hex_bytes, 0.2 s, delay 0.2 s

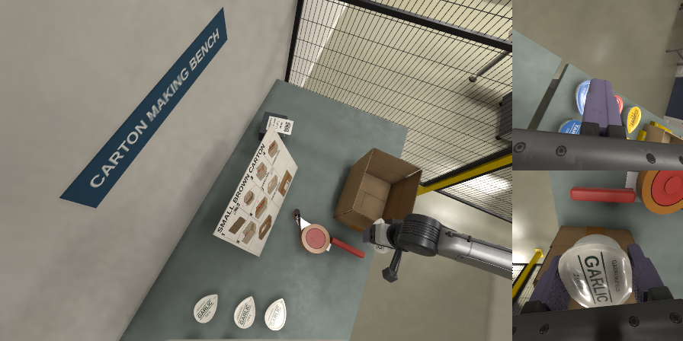R 372 676 39, 0 100 0, -97 0 24, 62. L 82 668 -576, 58 68 -45, -14 -46 -88, 0. Base. Head 0 69. Camera 1765, 0 93 36, 100 0 0

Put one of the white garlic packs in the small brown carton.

5617637DE8008088C25A5800800800800800800FEB800800800800800
